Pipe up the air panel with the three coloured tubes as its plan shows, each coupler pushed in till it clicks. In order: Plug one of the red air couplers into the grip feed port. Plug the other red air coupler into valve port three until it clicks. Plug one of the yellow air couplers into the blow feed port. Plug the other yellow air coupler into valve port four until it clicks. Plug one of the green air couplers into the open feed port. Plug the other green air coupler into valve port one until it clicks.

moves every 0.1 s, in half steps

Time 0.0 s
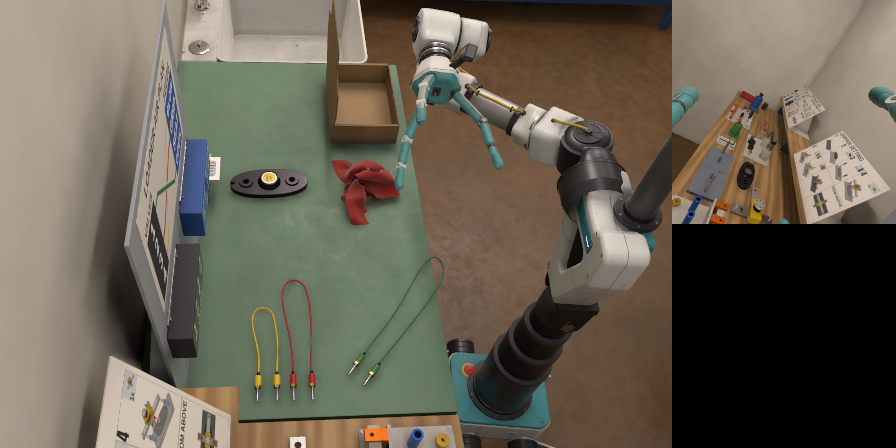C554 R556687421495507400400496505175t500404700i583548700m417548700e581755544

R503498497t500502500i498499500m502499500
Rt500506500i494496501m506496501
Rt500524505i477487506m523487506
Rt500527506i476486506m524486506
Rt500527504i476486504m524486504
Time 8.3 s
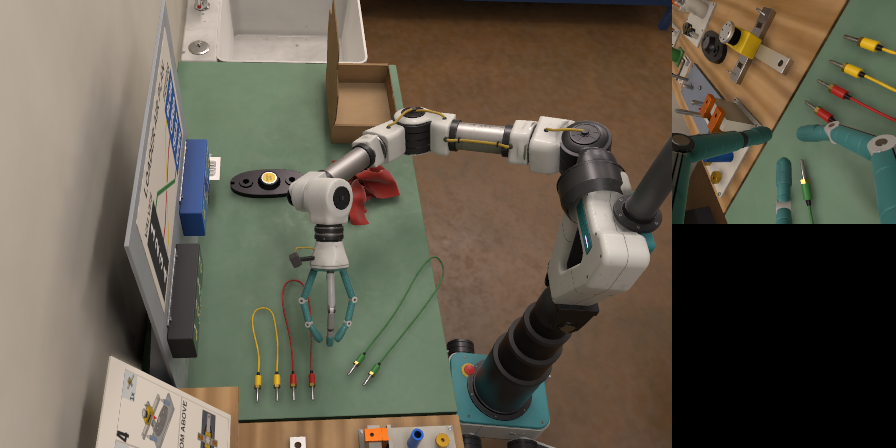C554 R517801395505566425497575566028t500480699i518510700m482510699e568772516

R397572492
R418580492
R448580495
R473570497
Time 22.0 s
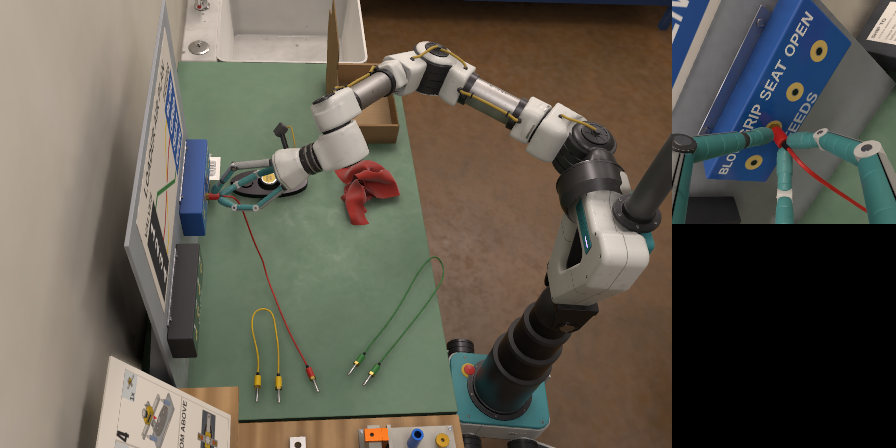C554 R461765458415553495553585503011t500482699i507506700m493505699e573737534

hold
Ri484495494m516494494
Rm515494494
Rt500499500i511505500m489506500
Rt500498500i514507499m486508499
Ri516507499m485509499
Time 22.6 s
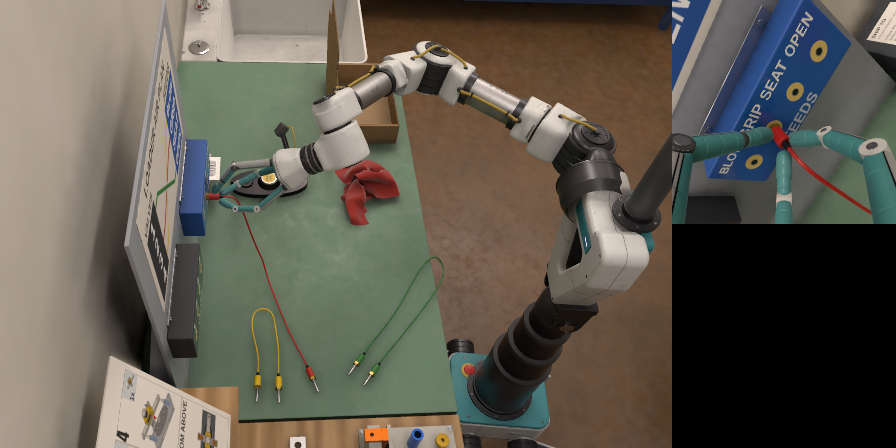C554 R461764457415553495553585503022t500481699i514509699m486508699e573737534

Ri506502500m495503500
R509492498i499499501m501499501
R521480500m504498501
R542470493500494500500i497499500
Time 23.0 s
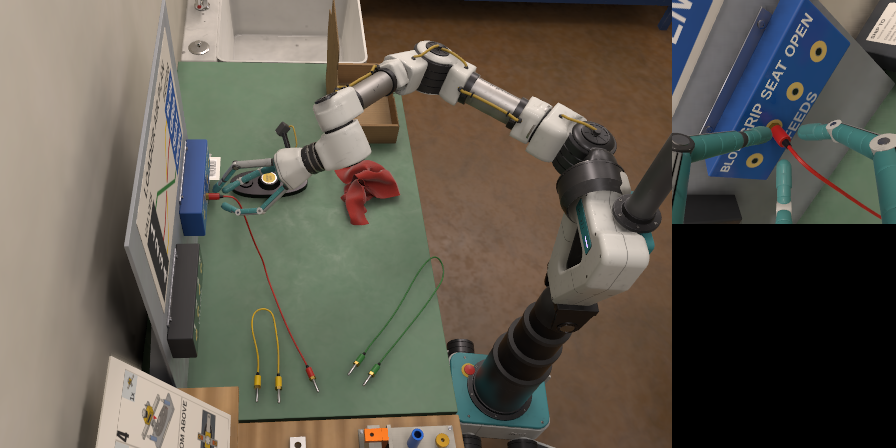C554 R462764458415553495553585503030t500480699i519510700m481511699e573736534

R559468480502484499500e523484533
R573478465502472496500
R580490451502462496500
R583500440502456496500
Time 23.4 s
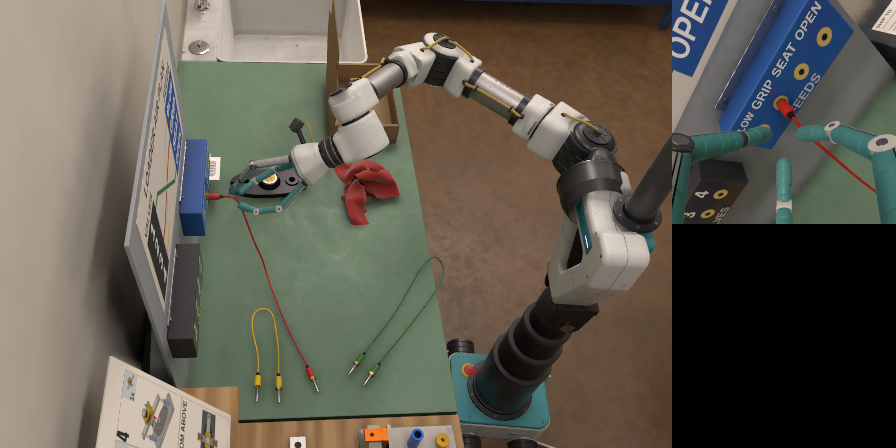C554 R472760453417554485553584510028t500480699i518510699m482510699e577734539

R582508436502452496500
R575514434502450496500
R567522436502450496500
R555532441502450496500
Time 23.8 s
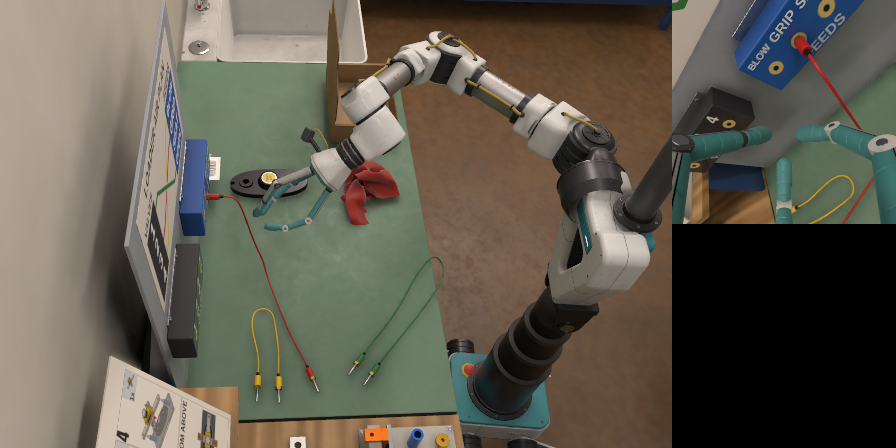C554 R485762442425556465550583525028t500480699i518510699m482510699e580737544

R545540445502450496500
R536548447502450496500
R530552450502450496500
R527554449502450496500
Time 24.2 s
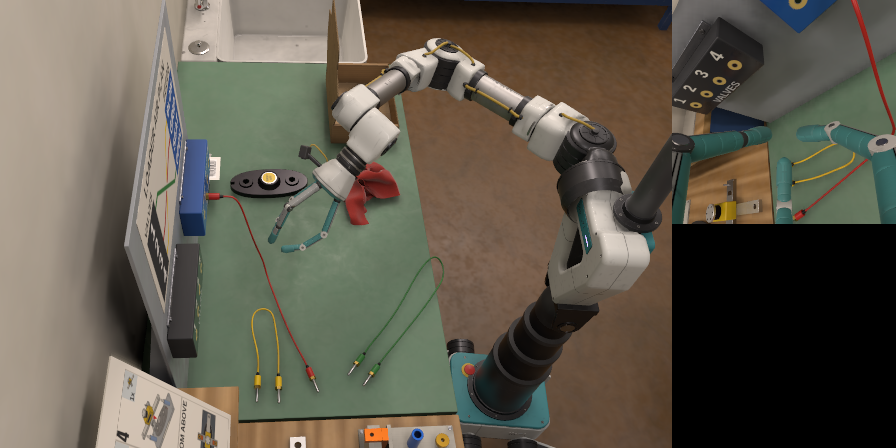C554 R492770432438558447544581539028t500480699i518510699m482510699e581744545

R526556448503450497500
R526556448503450497500
R525556446503450497500
R525556446503450497500
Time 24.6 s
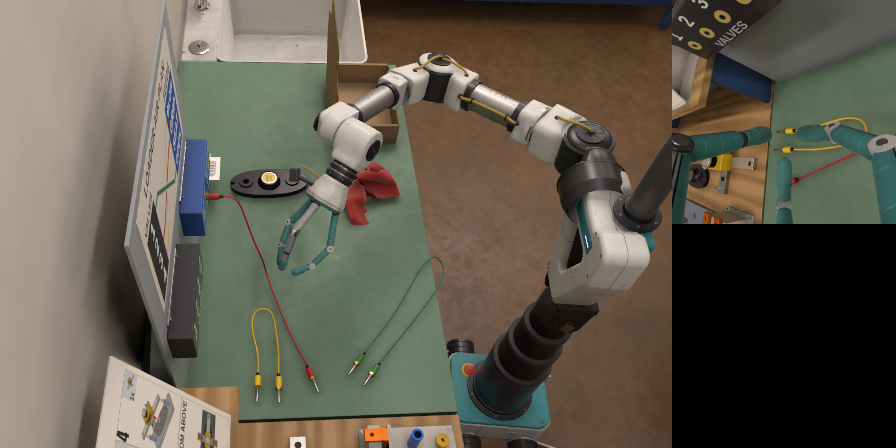C554 R496778424454561435535580550028t500480699i518510699m482510699e579752542

R522556446502450499500
R518556444503450500500
R516558443503450500500
R514556443503450500500
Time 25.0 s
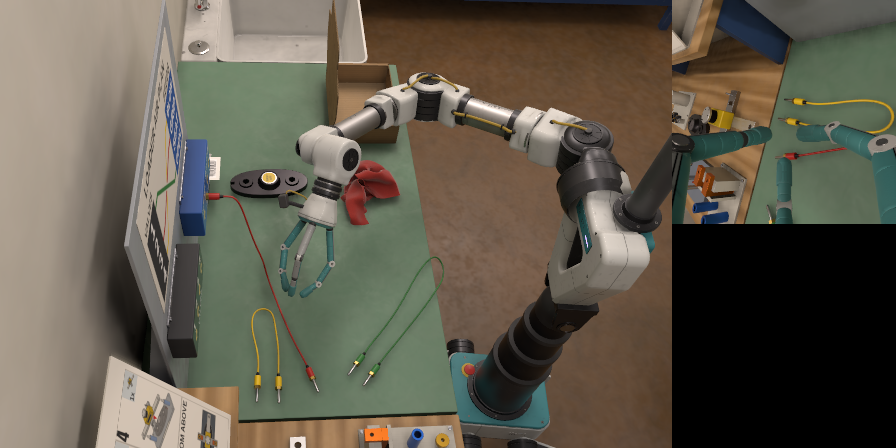C554 R501789414476562426519578560028t500480699i518510699m482510699e575761534

R514558440504450499500
R512558441506450500500
R514558440506450500500
R512558441504452502500
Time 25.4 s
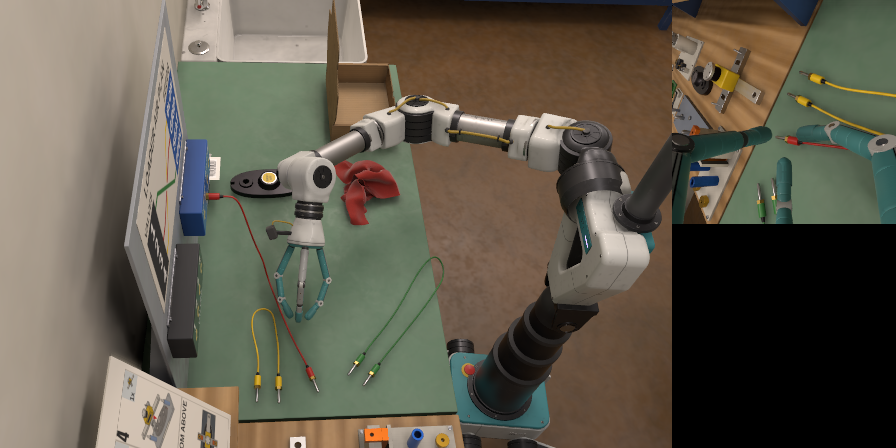C554 R504799405498564424502577564028t500480699i518510699m482510699e569768521

R512560441503452500500
R510564448504454499500
R507568459506456500500
R505570472504460502500
